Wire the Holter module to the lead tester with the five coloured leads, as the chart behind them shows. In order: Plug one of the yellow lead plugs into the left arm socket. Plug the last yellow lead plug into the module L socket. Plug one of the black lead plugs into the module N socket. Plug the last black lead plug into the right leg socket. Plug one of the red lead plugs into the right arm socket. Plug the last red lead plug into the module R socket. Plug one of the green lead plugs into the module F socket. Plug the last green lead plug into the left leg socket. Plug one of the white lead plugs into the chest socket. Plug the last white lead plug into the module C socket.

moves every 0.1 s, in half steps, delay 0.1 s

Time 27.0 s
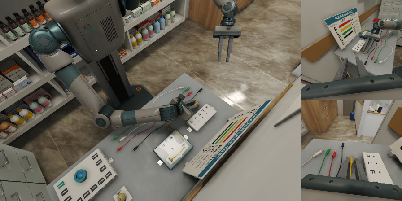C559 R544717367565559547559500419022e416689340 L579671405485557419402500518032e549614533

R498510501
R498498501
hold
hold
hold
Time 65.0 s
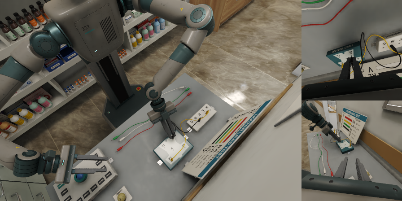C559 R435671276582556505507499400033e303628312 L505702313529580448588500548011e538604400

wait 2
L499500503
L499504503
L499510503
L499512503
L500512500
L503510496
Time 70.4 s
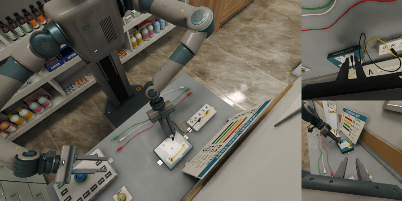C559 R435671276582556505507500400033e304628312 L503703317528580447588501548021e538606401

L457424540506484520500e505444511
R499498503 L452432529506476530504
L446446516510466542500
L441460508510460551500
L438476502511456557500
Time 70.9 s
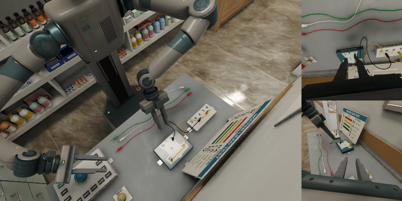C559 R435671276582556505507500400033e304629312 L494689323521587454578513561031e540597403

L436490499512456559500
L435502500512456559500
L436512497512456559503
L433518496512454559500
L435522495512454559500
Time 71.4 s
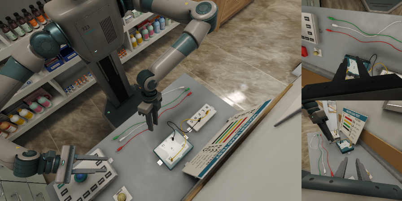C559 R435671276582556505507500400033e304629312 L481688322496593465545533583034e541603404

L435520495510454560500
L435520495509454558500
L435518495509454558500
L434518493510454560500e503580519
L435518491510456560500
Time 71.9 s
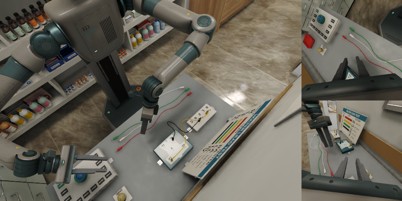C559 R435671276582556505507500400033e304628312 L467693320469589466501536593034e543618406

L436516490510456560500
L436516490510456560500
L439514491512454559500
L439516491511456557500
L442518487509458554500
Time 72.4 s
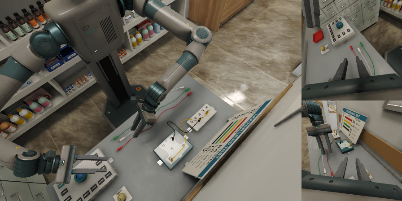C559 R435671276582556505507500400033e304628312 L454697317447574459459520589034e542636411

L444524483508464547500
L448532482506470538500
L456540480504480525500
L463544481
L473538482
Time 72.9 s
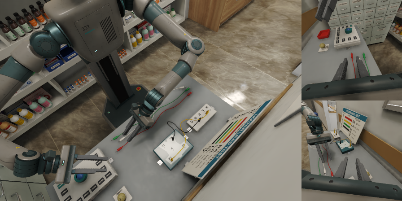C559 R435671276582556505507500400033e304628312 L444703313438560450437501578034e537653415

L482528487499498503500
L490516494
hold
hold
hold
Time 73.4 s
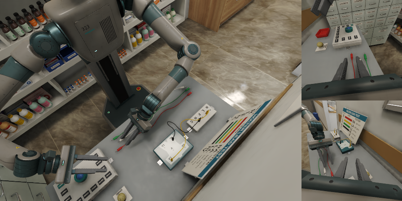C559 R435671276582556505507500400033e304628312 L441708311438559449436500577034e533658413

hold
L491504496500500500494
L482512487500502500488
L468522476
L460530469500504500500
L458532470
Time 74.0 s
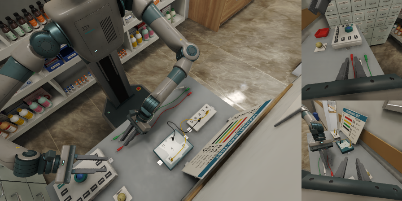C559 R435671276582556505507500400033e304628312 L439710308437559449437500578022e530659411

L464532473
L476526483
L485518492
L494510496
hold
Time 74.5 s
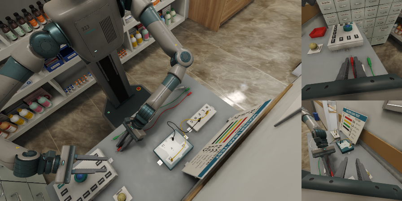C559 R435671276582556505507500400033e304628312 L432716303437559450438499578022e523662406

hold
L499500503499500498478
hold
L499500503500500500500
hold
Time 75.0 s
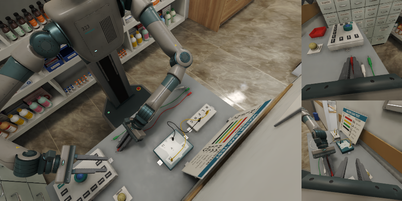C559 R435671276582556505507500400033e304628312 L432717303437559450438500578011e522663406

hold
hold
L500490504499502498500
L504478507499504494500
L507454510500508487500e519448479
L516432514500512478500
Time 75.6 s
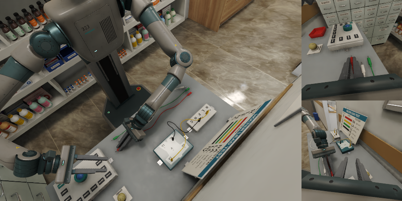C559 R435671276582556505507500400033e304628312 L432716303437560450439501579010e523662406

L531420516500518469500
L544420516501524462500
L565428514500530455500
L581438510501534448500
L597448509500536442500
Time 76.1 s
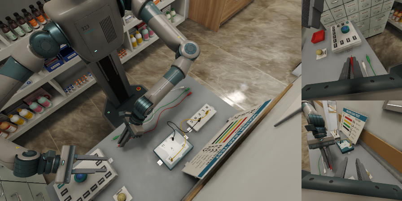C559 R435671276582556505507500400033e304628312 L438702305445572458450513586010e529643400

L606452506500538439500
L610454505500538437500
L614454503500538437500
L614454503500538437500
L615452502500538437500
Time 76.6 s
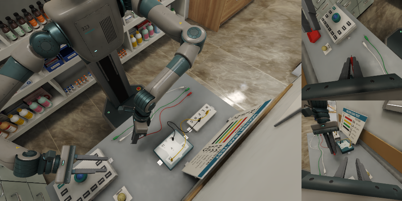C559 R435671276582556505507500400033e304628312 L459692306470590469483527595010e531620394

L615454502500538437500
L616454499500538437500
L616462499500538437500
L618468498500536437500
L620478497500536437500
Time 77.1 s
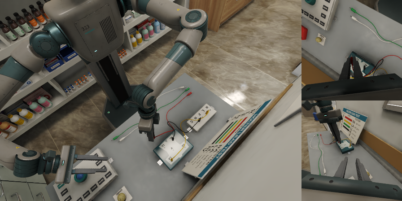C559 R435671276582556505507500400033e304628312 L483684306503596472521526594010e530602393

L623484498500536437500
L622492496500536437500
L616498495500536442500
L598516495500530451500e494490496
L578538494499524462500
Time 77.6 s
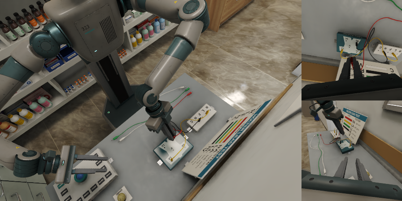C559 R435671276582556505507500400033e304628312 L507681305535588467553510584010e529593393

L552566492499514476500
L531584491
L519586493
L511574495
L505552497
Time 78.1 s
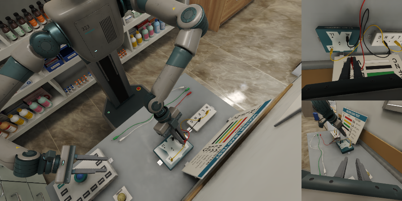C559 R435671276582556505507500400033e304628312 L518694303546581464562500578010e528599391

L500532500
L501514502
hold
hold
hold
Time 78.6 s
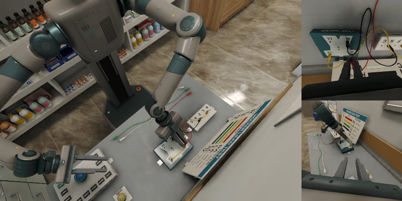C559 R435671276582556505507500400033e304628312 L519702303546581463563500578010e528605390

hold
hold
hold
L501500502
L501504502
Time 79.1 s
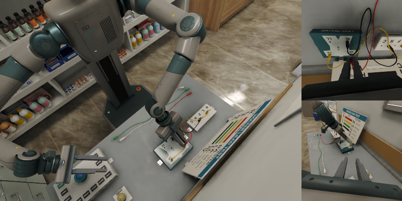C559 R435671276582556505507500400033e304628312 L519702303546581463562500578010e528605390

L503510501
L503514501
L503512501
L504508498
L507502492
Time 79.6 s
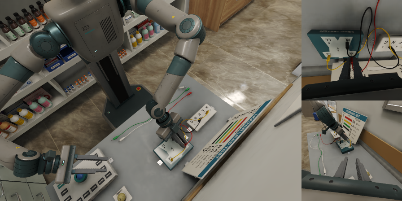C559 R435671276582556505507500400033e304628312 L519704302546581463562500578010e527607390

L515500486
L520498478
L526498476
L529498474
L531496473497502499500
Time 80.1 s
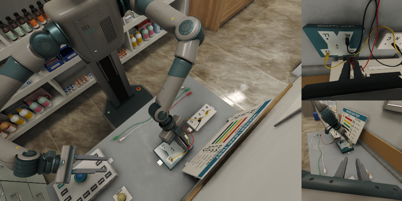C559 R435671276582556505507500400033e304628312 L523704298546581463562500578010e526608389

L528496477
L521496485
L511490495
L498486505
L485484519
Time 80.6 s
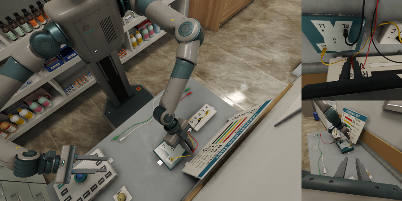C559 R435671276582556505507500400033e304628312 L527704294546580462563500578010e526609389

L472486530
L465490538
L465492540502498499500
L467494537
L474494529
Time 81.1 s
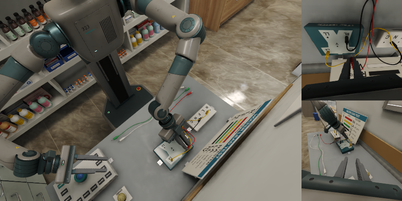C559 R435671276582556505507500400033e304628312 L522702300547580462563500578010e528606390

L483496520
hold
hold
hold
hold
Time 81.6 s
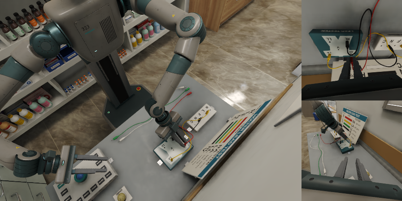C559 R435671276582556505507500400033e304628312 L519702303547580463562499578010e528605390

hold
hold
L501500502
L500504500
L498510501
L498512501
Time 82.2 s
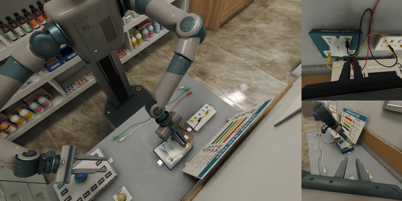C559 R435671276582556505507500400033e304628312 L519702303547580463562499578010e528605390

L500512500
L504510498
L506510499
L504512500
L501512502
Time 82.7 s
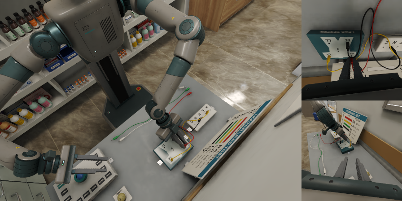C559 R435671276582556505507500400033e304628312 L519705302547580463562499578010e527608390

L499514503
L499516503
L499518503
L499518503
L497520504
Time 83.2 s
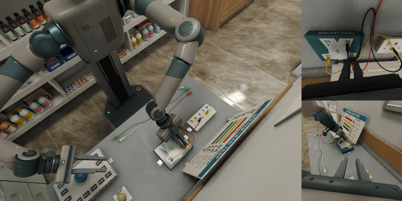C559 R435671276582556505507500400033e304628312 L520707302548580463562499578011e526609389

L497526504
L497528504
L499524503
hold
hold
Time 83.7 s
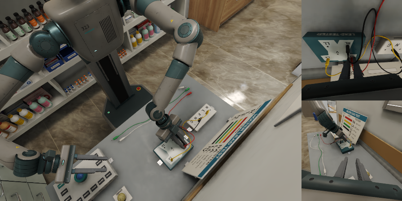C559 R435671277582556505507500400033e304629312 L519708302548579462562499578010e526611389

hold
L499506503
L499496503
L499494503
hold
hold
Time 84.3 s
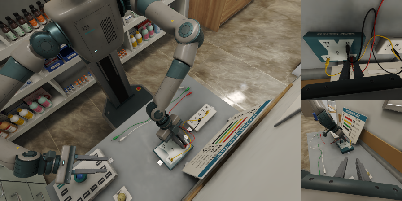C559 R435671276582556505507500400033e304629312 L520708302547580463562499578010e526610389

hold
hold
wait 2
L497496504498500501510
hold
L497498504
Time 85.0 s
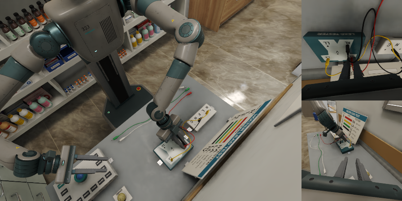C559 R435671276582556505507500400033e303628312 L520708302547580463562499578012e527610389

hold
hold
hold
hold
hold
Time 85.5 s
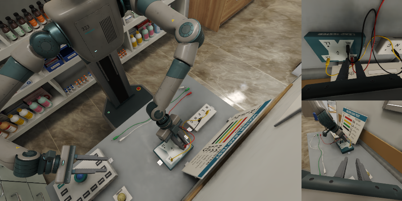C559 R435671276582556505507500400033e304628312 L519708302547580463562500578020e527610390

L496490506
L490480512
L480460519
L470444529
R501498506 L466430540499498503500
R505498511 L470426551497492508504
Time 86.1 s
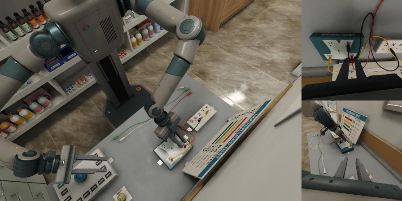C559 R435671276582556505507500400033e304628312 L517703304547580462562500578020e528606390

R521504528500498500500 L488428560494484519500e540446538
R540508547500494500500 L507438571490474530509
R564518573500490500500 L531452578487464540500
R583524597498488501500 L545462585484456548503
R597528612499486503500 L556468588482452554500
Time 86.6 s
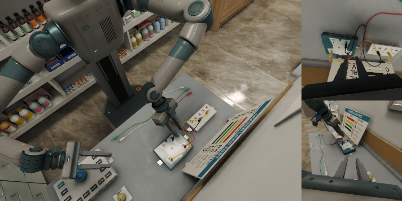C559 R440673282582556508509500400033e306632311 L514690316540584463552512585029e537596400

R605530622499484503500 L559472589481452555500
R606530625500484500500 L560474591479452556500
R606530625500484500500 L560478591479452556500
R606530625500484500500 L560482591481452555500
R606530625500484500500 L561484590482452556500e559530661
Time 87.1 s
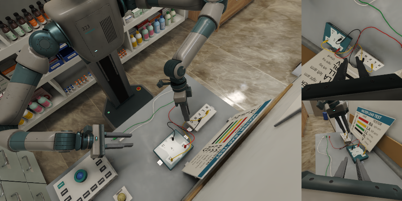C559 R460679306580557516520500402033e322649307 L526685333519590461512537592032e557599429

R606530625498484501500 L561486590482452556500
R606530625498484501500 L563482589481452555500
R606530625498484501500 L561482590481452555500
R606530625500484500500 L563482589481452555500
R606532625501484502500 L566480590481452555500
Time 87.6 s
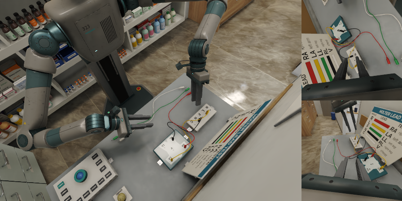C559 R481686331578558525531499405033e347667307 L538682351499588452465545582032e566606463

R606532624501484502500e641558529 L569480591480452553500e492524661
R606532624500484500500e641550534 L572480598482454552500e482518659
R604532625498484501500e637544540 L578478604481456550500e472514656
R602532621498484501500 L584476612482458548500e463512653
R600532617498484501500 L590474616483458547500
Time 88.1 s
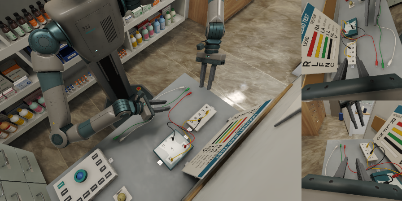C559 R503693356574558534541500409033e375679314 L552678371487577438426534558032e564611496

R591538604500486500500 L592474619482460545500
R582544586500490500500 L592474619484460544500
R564548564500494500500 L586476611485464541500
R550548542 L577476598487468536500
R532540524 L559480576489474528500
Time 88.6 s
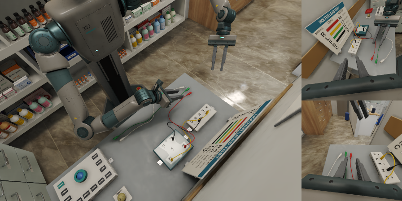C559 R522701377570559540550500413033e397686325 L571674395484564425406512531032e554612524

R520530512 L540486552492482520500
R510516506 L522490529
L509496513498496505500
hold
L498498501
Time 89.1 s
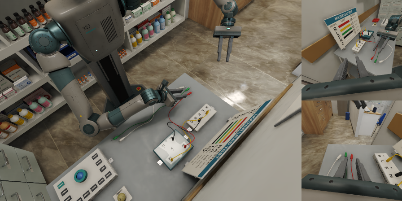C559 R527707380570559540550500413033e400688329 L579671406485557419402500519032e549611532

hold
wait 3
R495498498 L495496498
L494496496
hold
hold
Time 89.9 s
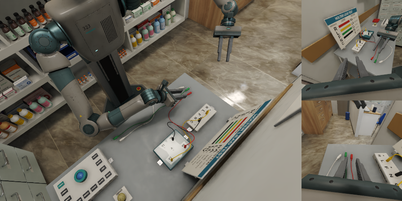C559 R526708380570559540550500413033e400688329 L579671405485557420402500518032e549611532

R497498499
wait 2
R507504505500498500495
R520512512500498500489
R536522522500496500500
R546530528
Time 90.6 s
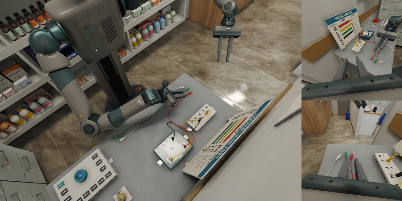C559 R527709380570559541550500414022e401688329 L579671405485557419402500518032e549611532

R546534528
R540532525
R527526518
R514518511
hold
